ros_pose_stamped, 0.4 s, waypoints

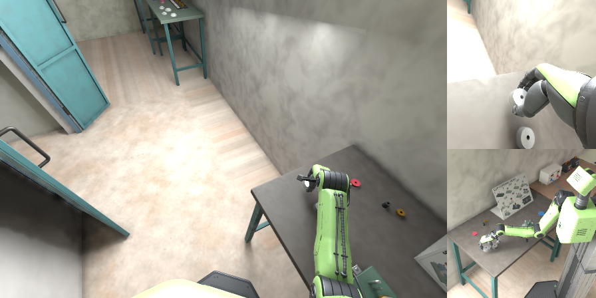R 568 -225 61, 0 0 -100, 98 -20 0, 38, tips 15 19 124, 24 72 125, 6 73 125, -10 42 57. Base. Camera 123 18 752, 60 15 -78, 25 -97 0
pose: {position: {x: 0.5684, y: -0.2247, z: 0.0608}, orientation: {x: 0.775, y: 0.632, z: 0.001, w: 0.000}}
gripper: {position: 0.0384}
thumb: {thumb_x: 0.0154, thumb_y: 0.0194, thumb_z: 0.1242}
index: {index_x: 0.0238, index_y: 0.0725, index_z: 0.1251}
middle: {middle_x: 0.0060, middle_y: 0.0731, middle_z: 0.1249}
ring: {ring_x: -0.0099, ring_y: 0.0415, ring_z: 0.0567}
base: {forward: 0.0000, left: 0.0000, turn_left: 0.000}

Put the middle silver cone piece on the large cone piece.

pose: {position: {x: 0.5490, y: -0.2380, z: 0.1294}, orientation: {x: 0.797, y: 0.604, z: 0.002, w: 0.001}}
gripper: {position: 0.0237}
thumb: {thumb_x: 0.0163, thumb_y: 0.0391, thumb_z: 0.1194}
index: {index_x: 0.0226, index_y: 0.0623, index_z: 0.1231}
middle: {middle_x: 0.0059, middle_y: 0.0627, middle_z: 0.1219}
ring: {ring_x: -0.0099, ring_y: 0.0430, ring_z: 0.0554}
